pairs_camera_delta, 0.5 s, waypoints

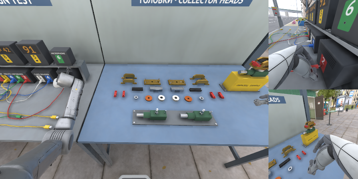R 559 44 499, -27 12 96, 91 -31 29, 15, tips 16 29 122, 18 73 124, 7 47 80, -11 43 71. L -517 -46 849, -2 11 99, 100 -2 2, 1, tips 18 -37 122, 19 -61 123, 7 -49 68, -11 -47 60. Base. Head 0 46. Camera 1435, 0 -69 -72

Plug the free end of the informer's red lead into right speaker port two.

R: position x=+0 y=+0 z=+0 rotation rx=-0.1 ry=+0.0 rz=+0.0 grip=-1 thumb thumb_x=+0 thumb_y=+0 thumb_z=+0 index index_x=+0 index_y=+0 index_z=+0 middle middle_x=+0 middle_y=+0 middle_z=+0 ring ring_x=+0 ring_y=+0 ring_z=+0 | L: position x=+3 y=-17 z=+17 rotation rx=+0.6 ry=-0.2 rz=-0.3 grip=-1 thumb thumb_x=+3 thumb_y=-29 thumb_z=-14 index index_x=+6 index_y=+27 index_z=-19 middle middle_x=+0 middle_y=+0 middle_z=+0 ring ring_x=+0 ring_y=-1 ring_z=+0 | base forward=+0 left=+0 turn_left=+0.0
